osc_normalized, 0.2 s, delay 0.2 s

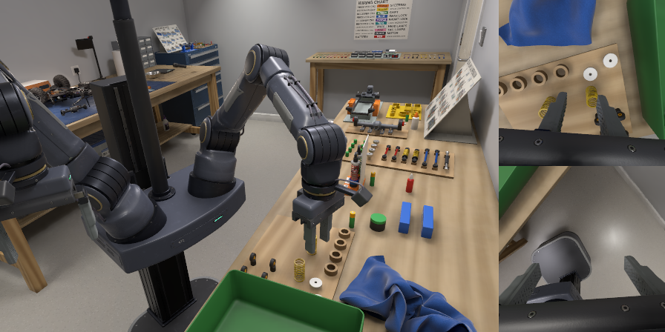R 310 -380 254, 0 1 -100, -39 -92 -1, 110. L 555 27 121, -1 0 -100, -7 -100 0, 39. Base. Camera 854 -449 589, -64 62 -45, 72 69 -7

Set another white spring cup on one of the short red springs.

[0.000, 0.000, 0.000, 0.000, 0.000, 0.000, -1.00, 0.006, -0.011, -0.066, 0.003, 0.000, -0.005, 0.29, 0.000, 0.000, 0.000]
